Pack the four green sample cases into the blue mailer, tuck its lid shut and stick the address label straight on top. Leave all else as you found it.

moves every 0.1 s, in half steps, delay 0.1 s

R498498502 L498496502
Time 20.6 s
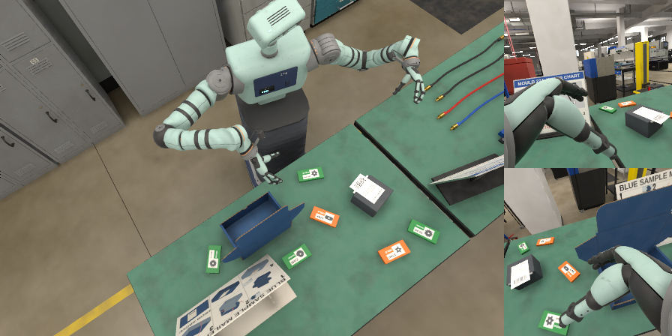C564 R494763376573564524503532405080t513490603i518589604m503590605e391746406 L620767450460565436446540574081t513510603i518411604m503411605e598805534

R498494502 L498494502e500492508
R498484502e500488502 L498484502e503472526
R498472504e500476506 L498472504e503452538
R496462506e500466508 L496464506e501440538
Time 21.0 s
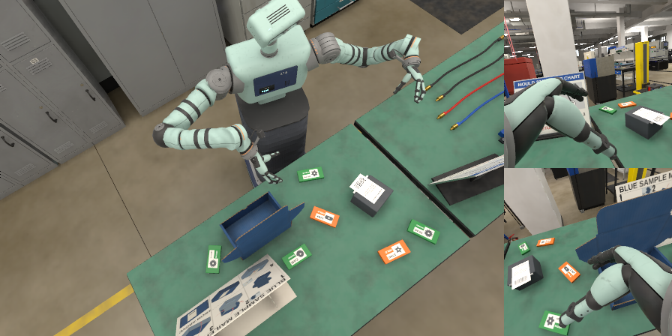C564 R494761376573564524503532405080t513490603i518589604m503590605e391745406 L620765450460566436446540574081t513510603i518411604m503411605e598802537

R496454504498500500500e500456508 L496456504498500500500e501434534
R498448502e502452508 L498448502e507428530
R498448500e504454506 L500446502e509428526
R498452500e502456508 L500450500e507436520
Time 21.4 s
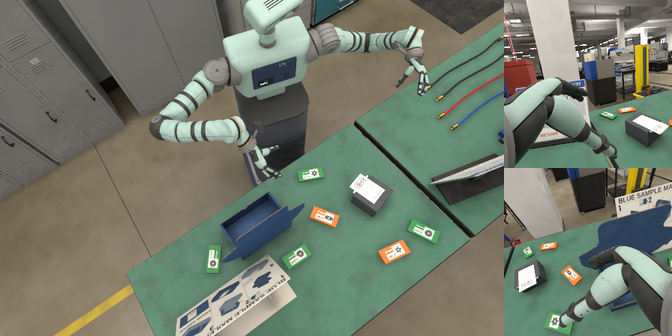C564 R494750377573564524503531405080t513490603i518589604m503590605e391735408 L619755451460565435446540574081t513510603i518411604m503411605e599787545

R498456500e502456508 L498456500e502442516
R498458500e502456506 L496458502e500446514
R498458502e502458506 L498456502e502446512
R498460502e500460506 L498458502e502448510
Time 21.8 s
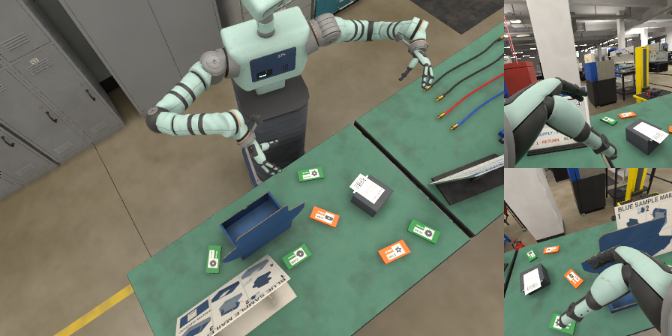C564 R494741377573564524503532405080t513490603i518589604m503590605e391725409 L619746451460565435446540574081t513510603i518411604m503411605e600773549

R498458502e500458506 L498458502e502448510
R498460500e500460506 L498458500e502450508
R498458500e502460504 L498458500e502450508
R498458502e500458504 L498458502e502448510
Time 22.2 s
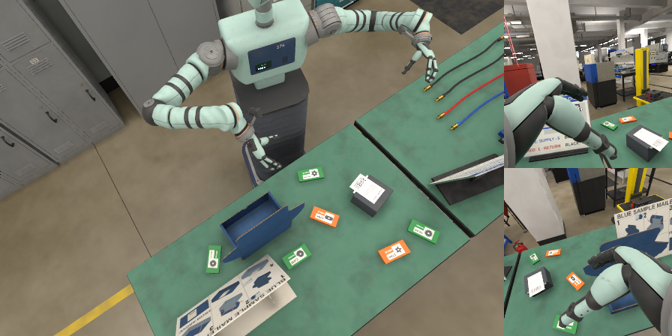C564 R494732377573564524503532405080t513490603i518589604m503590605e392716411 L620737450460565435446540574081t513510603i518411604m503411605e601762551

R498460502e500460504 L498460502e502450510
R498464502e500464504 L498462502e500456506
R496462502e500462504 L498460502e500452506
R496458500e500458504 L496456500e502446508
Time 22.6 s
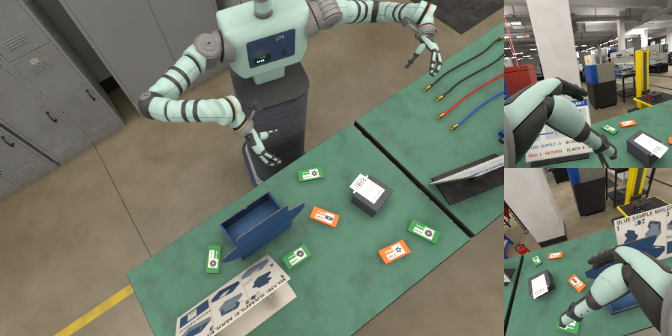C564 R494724377573564524503531405080t513490603i518589604m503590605e392708411 L620729450460565435446540574081t513510603i518411604m503411605e602751553

R498460500e500458502 L496458500e502448508
R498462502502500500500e500462502 L498462502e500452506
R498460502e500460502 L498460502e500450508
R498462500e500460502 L498462502502500500500e500450508
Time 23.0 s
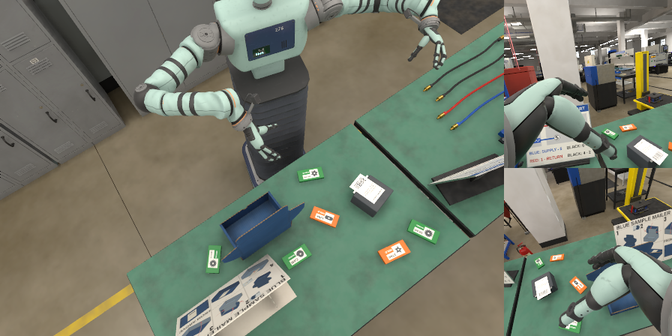C564 R494715377573564524503532405080t513490603i518589604m503590605e392699412 L620720450460565435446540574081t513510603i518411604m503411605e602740555

R498472500e498466502 L498472502e498456508
R498482502e498478502 L498480502e498468508
Le498484508
hold
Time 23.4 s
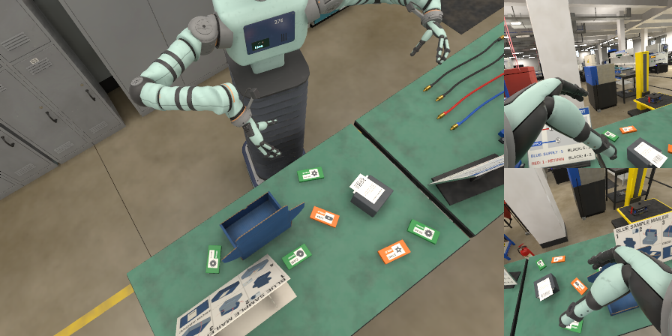C564 R494711376573564524503532405080t513490603i518589604m503590605e392691412 L620715450460565436446540574081t513510603i518411604m503411605e602730556

L498496500
hold
hold
hold
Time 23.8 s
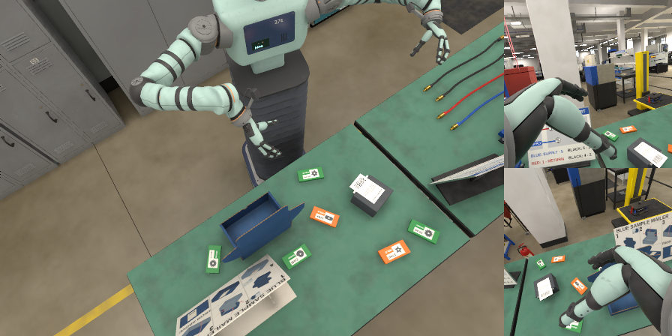C564 R494711376573564524503532405080t513490603i518589604m503590605e392691412 L620715450460565436446539574081t513510603i518411604m503411605e602730557

R500494504502500496500
R508490512508500490500
R519486519518502484500e504500498
R529480527527504475500e502502498
R537472535537504467500e506508496
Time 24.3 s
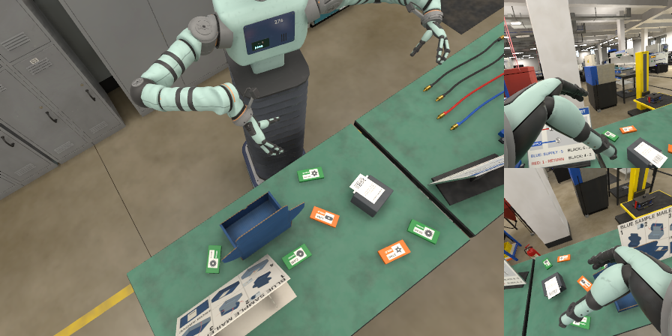C564 R498709379579554529506541409080t513490603i518589604m503590605e393692412 L620715450460566436446539574081t513510603i518411604m503411605e602730557

R543462541549506459500e506506496
R545450545561508452500e506508496
R545438545575510446500e510516494
R541430537586510444500e512520494 L496496502e500500500
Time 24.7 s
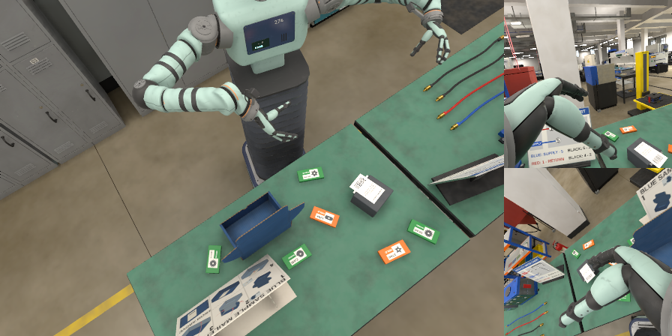C564 R507701387591519537517565426080t513490603i518589604m503590605e394693411 L620715450460566436446539574081t513510603i518411604m503411605e602730557

R535418527600512441500e512516494 Le500500502
R526414511614514441500e514522492
R516416490624514441500e516522492
R505424466634514442500e512522494
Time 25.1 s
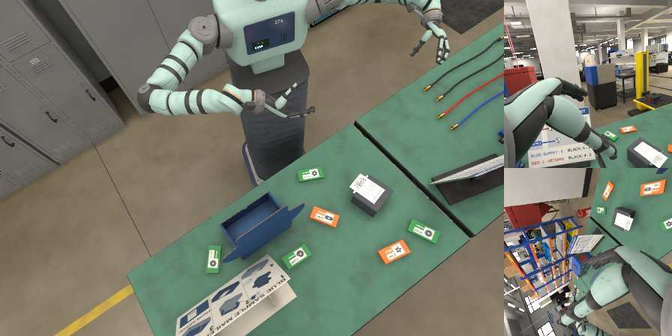C564 R516682392588456517547586482080t513490603i518589604m503590605e397697409 L620715450460565436446539574081t513510603i518411604m503411605e602730557

R492440438640514442500
R480458415642518442500
R469484393644522442500
R457504377640526442500e510518496
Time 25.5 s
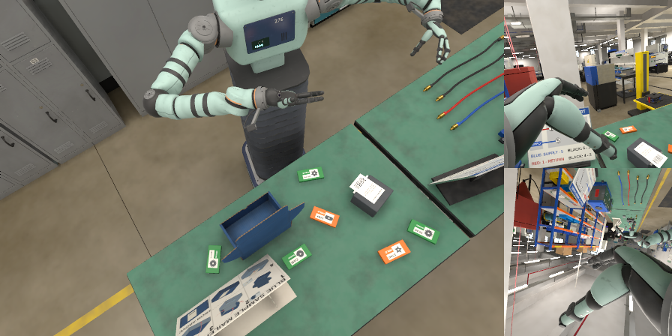C564 R514669376559440447580538546080t513490603i518589604m503590605e400700408 L620715450460565436446539574081t513510603i518411604m503411605e601729557

R445526373637530444500
R439546382633532444500
R433560396627536447500
R434574418621538451500
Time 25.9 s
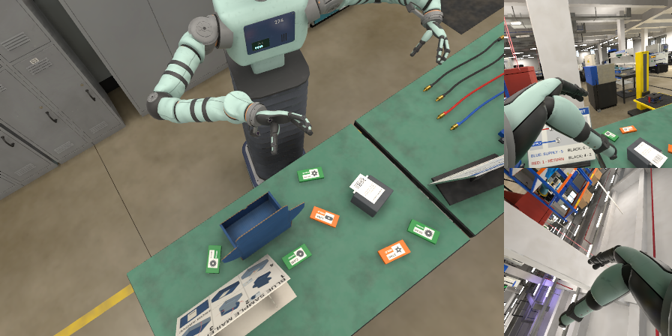C564 R502676348528504404587456524080t513490603i518589604m503590605e402703407 L620715450460565436446539574081t513510603i518411604m503411605e602730557

R438582444615540453500
R447584467609538457500
R454578489601536463500
R462568507593532469500
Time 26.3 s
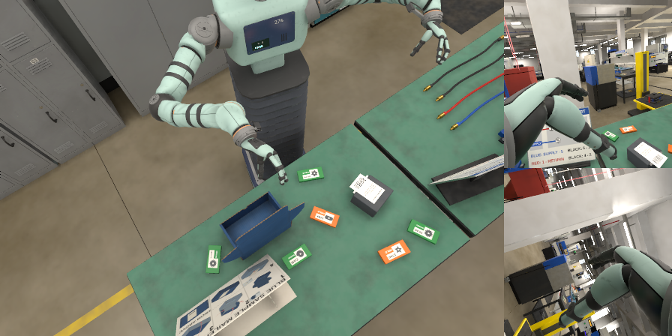C564 R488699335520577439557441444080t513490603i518589604m503590605e404704406 L620715450460566436446539574081t513510603i518411604m503411605e602730557

R471556519585528474500
R477546527575524478500e506500498
R481536533566522482500e506502498
R487526532558518486500e506500498
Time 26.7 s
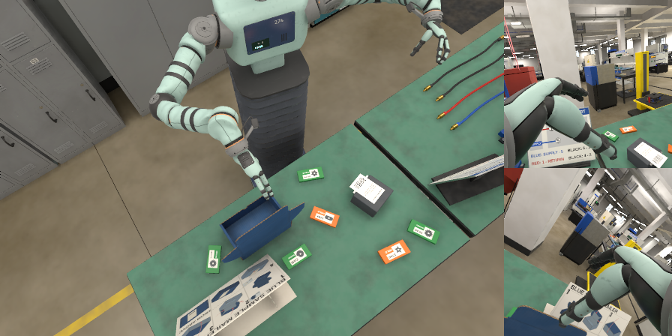C564 R483711340529594483535473410080t513490603i518589604m503590605e404704406 L620715450460565436446539574081t513510603i518411604m503411605e602730557

R489518530548512491500e506500498
R491510526536508493500e504498498
R492504518526506495500e504496498
R494502514518504498500e506502498
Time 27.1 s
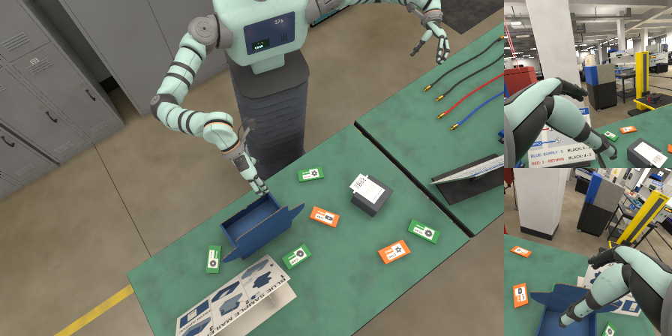C564 R482716348537592514524505403080t513490603i518589604m503590605e405704406 L620715450460565436446539574081t513510603i518411604m503411605e602730557

Re502502500
R496498502502500500500
hold
R498498502
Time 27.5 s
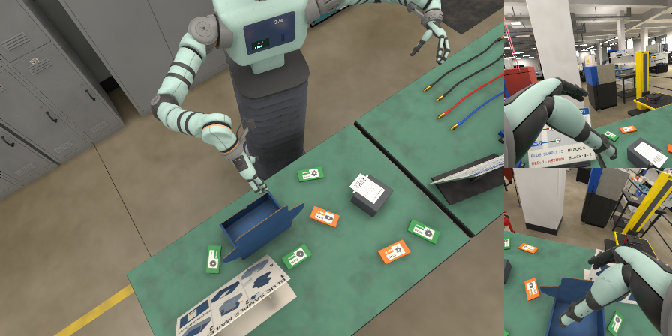C564 R481717349539590521522513403080t513490603i518589604m503590605e405704406 L620715450460565436446539574081t513510603i518411604m503411605e602730557

hold
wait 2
R494494504
hold
hold
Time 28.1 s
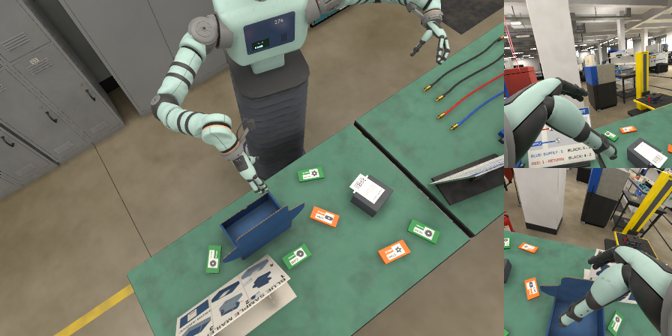C564 R481716350539590521522513403080t513490603i518589604m503590605e405704406 L620715450460565436446539574081t513510603i518411604m503411605e602730557

hold
L493504478500504508500
L487512450504508518500
L478518425509512524500
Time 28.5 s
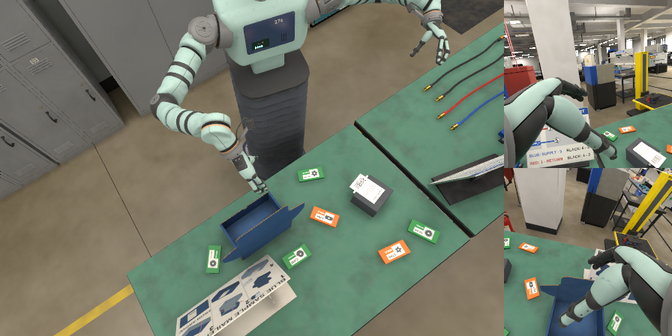C564 R481716350539590521522513403080t513490603i518589604m503590605e405704406 L619716448458565436446538575081t513510603i518411604m503411605e603729555

L471522405511514526500
L465520397515516522500
L459516399516518516500
R496496502 L451508403518516510500e537464397
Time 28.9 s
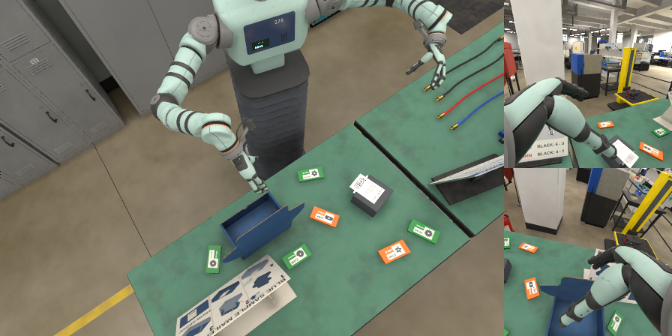C564 R481716350538590521522513403080t513490603i518589604m503590605e405704406 L613721429440561448449521583081t513510603i518411604m503411605e613722540

L445502405520516505500e527474391
L439498408522514499500e519474379
L435492410524514491500e509474376
L432488412526512485500e496476370
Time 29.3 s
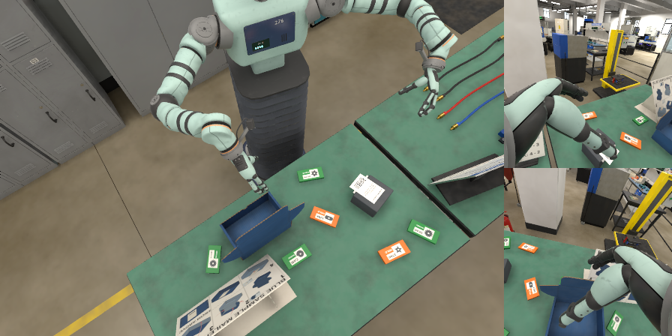C564 R481716350538590521522513403080t513490603i518589604m503590605e405704406 L601723408431564466460505591081t513510603i518411604m503411605e619716516

L428482412527508479500
L424474414527504471500
L424468420525500465500
L436466438519498467500
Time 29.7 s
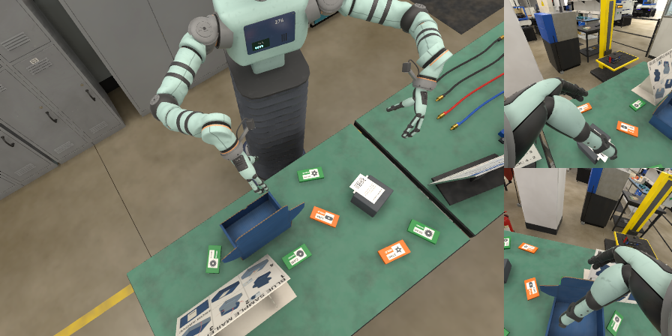C564 R481716349538590521522513403080t513490603i518589604m503590605e405704406 L586721390440579486467491594081t513510603i518411604m503411605e615709488

L455470459513496474500
L475480481506496484500
hold
hold
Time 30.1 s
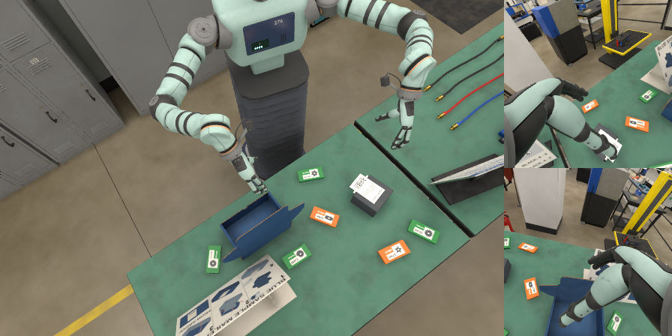C564 R480716349539590521522513403080t513490603i518589604m503590605e404704406 L576716379456590494463488592081t513510603i518411604m503411605e608700471

L502498504500500500500
hold
hold
Li499500500m500506500
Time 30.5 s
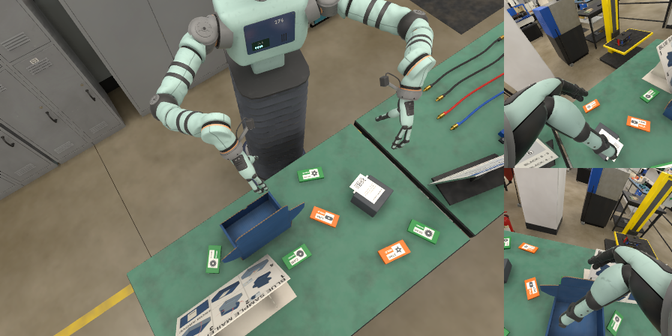C564 R481716350539590521522513403080t513490603i518589604m503590605e405704406 L577716380456590494462488592081t513510603i518411604m503411605e608700471

Li498500500m500528495
Li496500500m501547477
L500496504i496500500m501544463
Lm503525466
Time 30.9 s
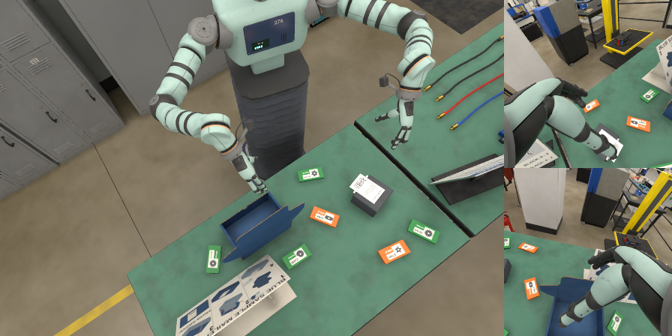C564 R481716349539590521522513403080t513490603i518589604m503590605e405704406 L577716379457590494462488592073t513510603i516411604m502439599e608700471

hold
Lm500502493
Lm500500495
L496500502
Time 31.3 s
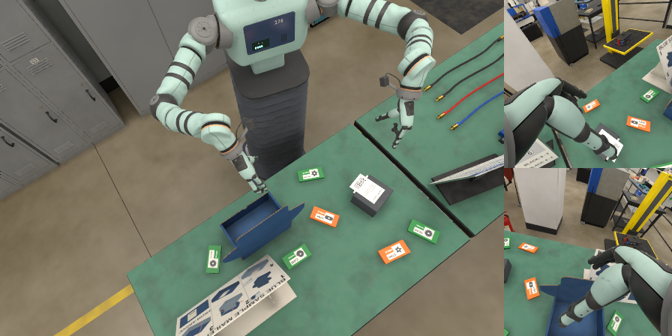C564 R481716350539590521522513403080t513490603i518589604m503590605e405704406 L577716380456590494462488592060t513511603i513412604m505464566e608700471

L484518502498502500500
L470542501498504502500t500499500i500499500
L456566497498504502500
L444584494498506502500t500498500i500501500
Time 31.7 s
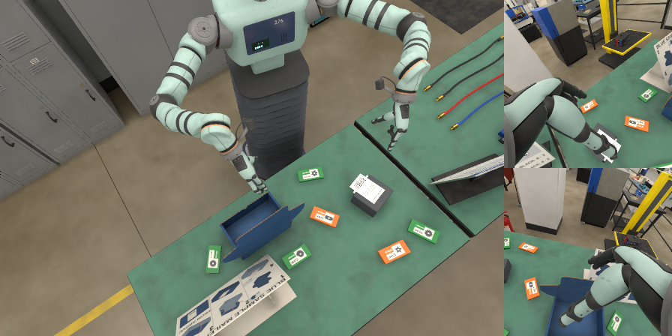C564 R481716350539590521522513403080t513490603i518589604m503590605e405704406 L574721379456590494464488593060t513510603i513412604m505463562e608703471

L440592494496506502500t500499500i500501500
L440592496496506502500
L442592498496506502500
L442592500496506502500t500499501i500501501
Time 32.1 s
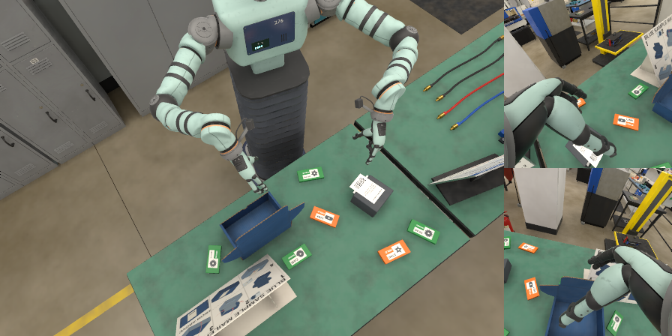C564 R481716349539590521522513403080t513490603i518589604m503590605e405704406 L561741378454589494468490594058t513509603i513413604m505463562e605715469

L442592502496506500500
L442594504496506500500t500498501
L442594510496506502500
L444592514496506504500t500498501i500503501
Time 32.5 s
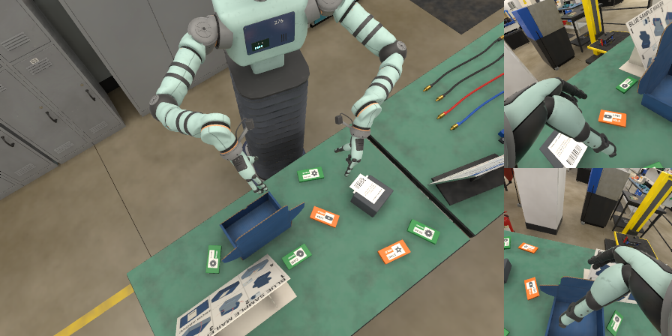C564 R481716349539590521522513403080t513490603i518589604m503590605e405704406 L547765378453588495474492596056t513507604i513414605m505463562e597732468

L447592521494508504500i500501500
L451594529494508504500i500501500
L455594537494506504500t500496501i500505501m500500499
L459592545492506506500t500501500i500498499m501500500
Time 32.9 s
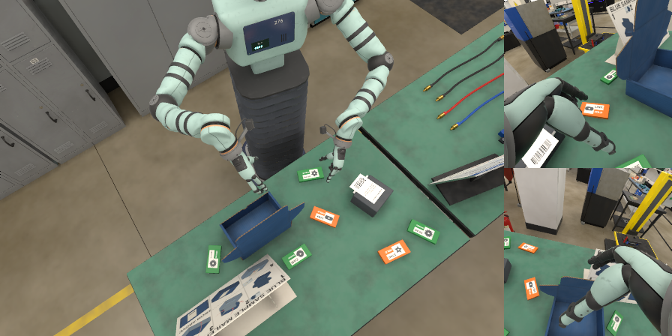C564 R481716349539590521522513403080t513490603i518589604m503590605e405704406 L536784382450587495479494598053t513506605i513417606m505463562e592742471

L467588555492506508500t500501500m500500501
L474584563492504508500m500500501
L482566557492504508500
L491544542494504506500
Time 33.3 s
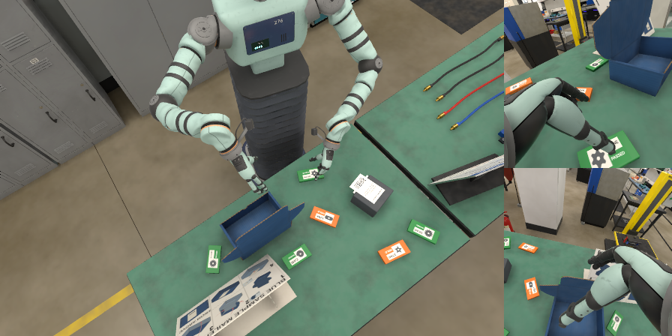C564 R481716349539590521522513403080t513490603i518589604m503590605e405704406 L529804393446584492483498599052t513506605i513420606m505463563e587755482

L497522524
hold
hold
hold
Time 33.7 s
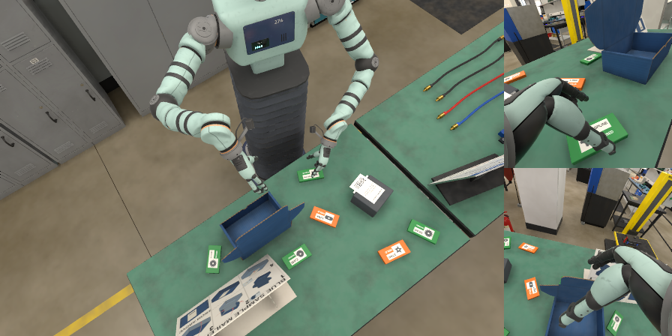C564 R481716350539590521522513403080t513490603i518589604m503590605e405704406 L527810399443582491485500599052t513506605i513419606m505463563e586758487

hold
hold
L500496504
L500494504
hold
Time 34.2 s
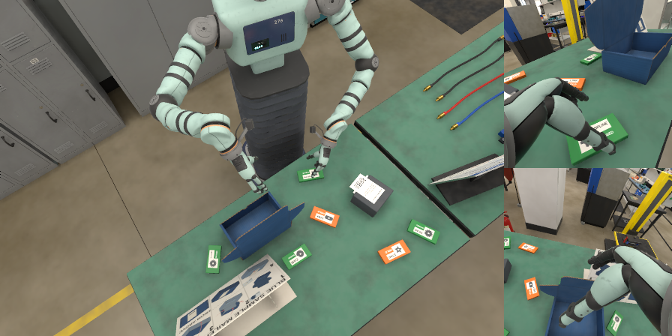C564 R481716349539590521522513403080t513490603i518589604m503590605e405704406 L527810399443582491485500599052t513506605i513419606m505463563e586758487

hold
hold
L502514502
L502532502
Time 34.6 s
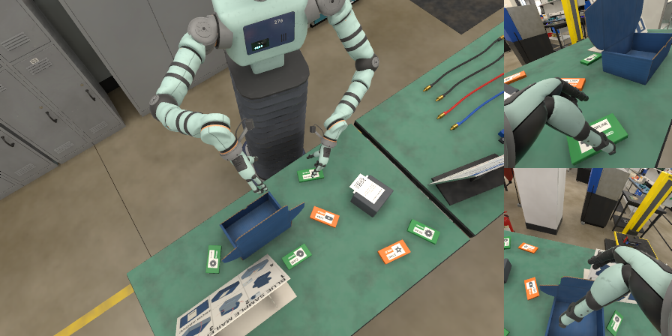C564 R481716349539590521522513403080t513490603i518589604m503590605e405704406 L528811399443582492485500599053t513506605i513419606m505463563e586758487

L502548500
L502558498
L502552500
L502540502
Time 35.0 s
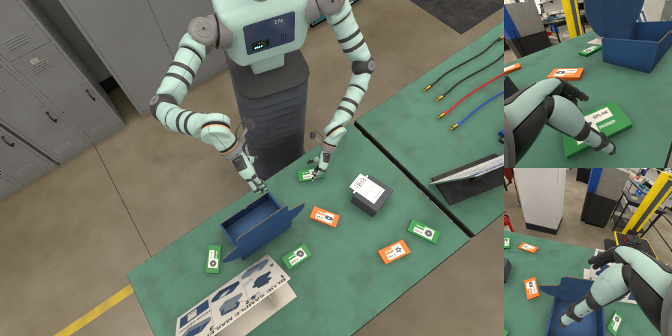C564 R481716349539590521522513403080t513490603i518589604m503590605e405704406 L528822398443582492485500599053t513506605i513418606m505463563e583759486

L502530502
L500522502
L500510502
Lt499498500
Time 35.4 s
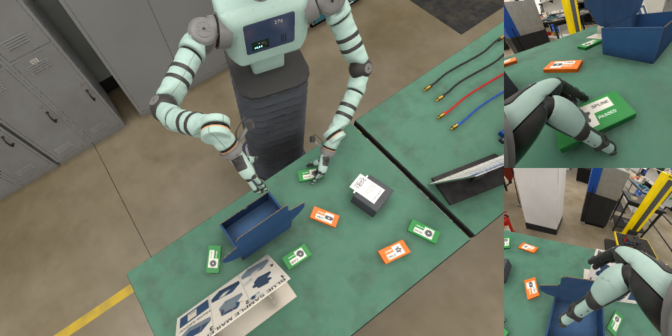C564 R481716350539590521522513403080t513490603i518589604m503590605e405704406 L528828398443582491485500599054t514507604i514418606m505463563e580760484

Lt498494501i499502500m500500499
Lt498489502i499507501m500500497
Lt498485503i499511502
L498498504500500500500t499475502i500520501m500500497
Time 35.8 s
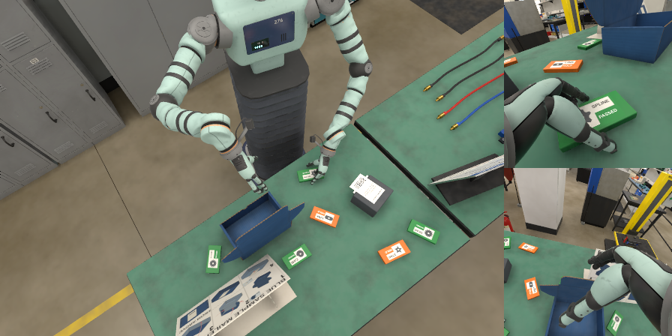C564 R481716350539590521522513403080t513490603i518589604m503590605e405704406 L528828398443582491485500599050t515504605i514421607m505463561e580760484

L498494504t499468500i500528499m500500497
Lt499473498i501525498
L500498504i501522497m500500497
Lt500477497
Lm500500497
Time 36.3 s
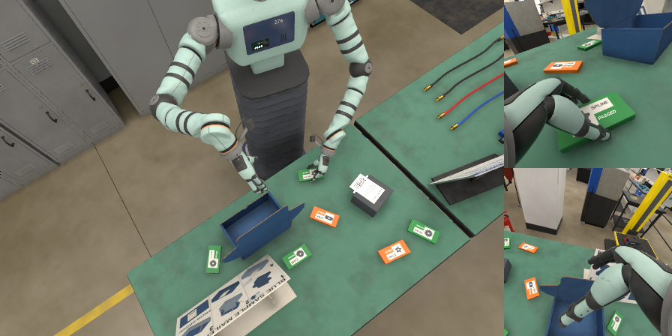C564 R481716349539590521522513403080t513490603i518589604m503590605e405704406 L528827398443582491485500599032t515491607i514430608m505463557e580760484

Li501523497
hold
L500496502t500478497m500499498
L500484502
L498470502
L494454504
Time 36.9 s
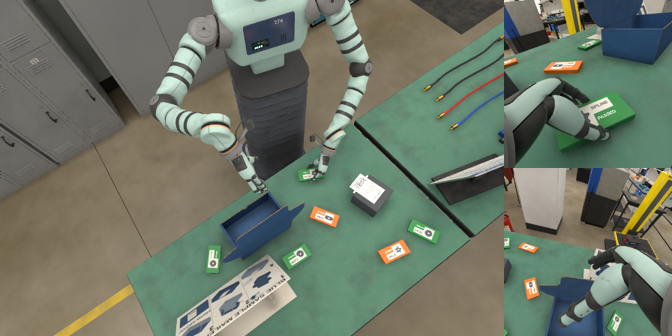C564 R481716349539590521522513403080t513490603i518589604m503590605e405704406 L528826398443582492485500599032t514491607i514430608m505462553e581760485

L488442508500502500500
L469442519
L449450529
L437456534e479524521
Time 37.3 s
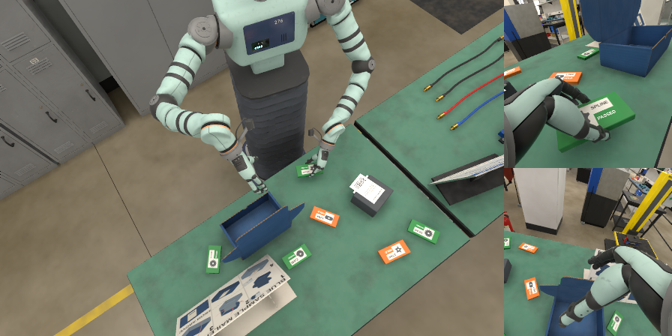C564 R481716349539590521522513403080t513490603i518589604m503590605e405704406 L523814401443582492486500599032t514491607i514430608m505462553e582762490

L435460534e474524517
L445468528e474520513
L461476521t502477496i501523496e480512509
L478486513e490506502
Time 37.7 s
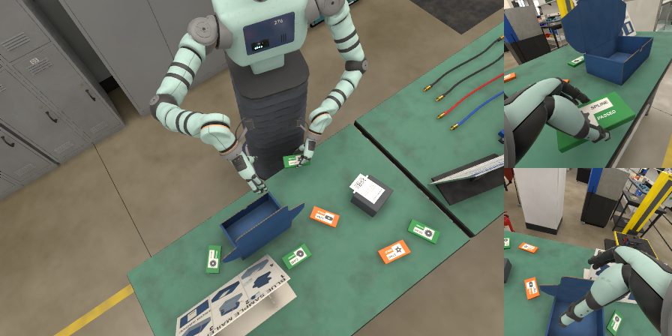C564 R481716350539590521522513403080t513490603i518589604m503590605e405704406 L512807407443582492486500599032t514491607i514430608m505462553e577766493

hold
hold
Lt502475495i502524495
hold
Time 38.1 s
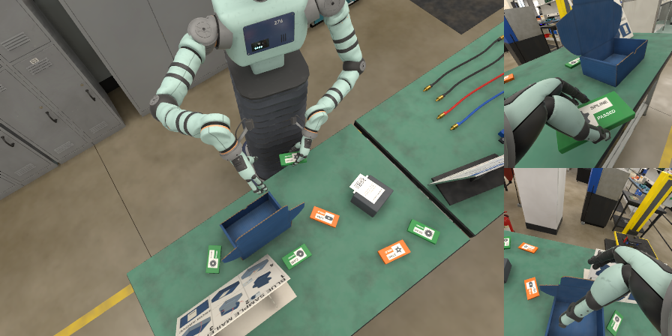C564 R481716349539590521522513403080t513490603i518589604m503590605e405704406 L509806408443582492486500599032t515491606i513431607m505462553e576767494

B501500493
B502499482
B503498469
B504498457
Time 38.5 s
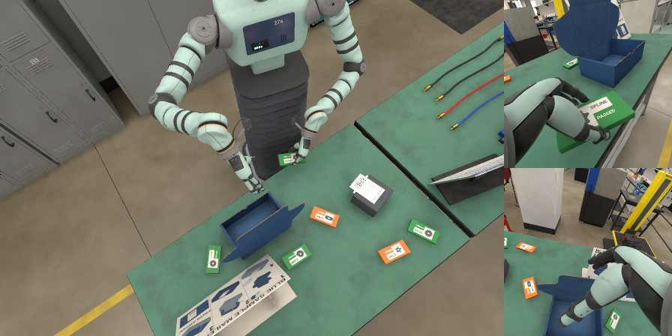C564 R477716349539590520520513403080t513490603i518589604m503590605e402704407 L507806407443582493488500599032t515491606i514431607m505462553e576767491

B505497447
B506496438
B507496431
B507496427
